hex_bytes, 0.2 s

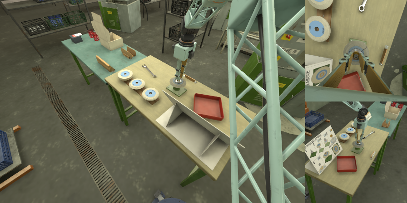R 198 583 729, 0 100 0, 68 0 74, 28. Camera 725, 0 77 64, 100 0 0

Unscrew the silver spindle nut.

8008008008008007F9EF7
